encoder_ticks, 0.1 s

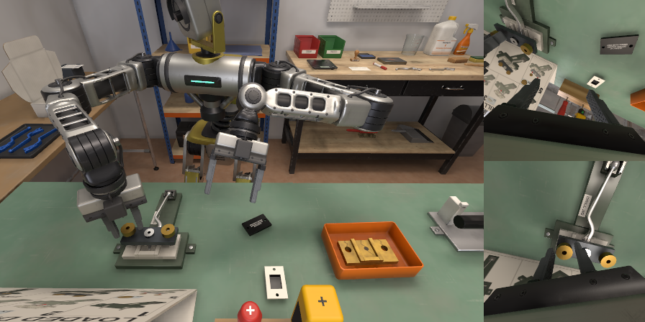R joints 92 13 -89 66 -89 92 -166, 533 -51 946, 0 0 -100, -63 78 0, 38. L joints 89 56 -79 132 -121 83 -87, 451 166 1016, 64 -8 -76, -19 95 -26, 90. Torso joints 380. Base. Camera 811 259 1384, -78 -15 -60, -19 98 0
3095,2196,1032,2801,1039,3093,162,38,3061,2682,1146,3553,669,2993,1062,90,380,0,0,2048

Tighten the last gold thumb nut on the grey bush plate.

3095,2196,1032,2801,1039,3093,147,38,3061,2682,1146,3553,669,2993,1062,90,380,0,0,2048
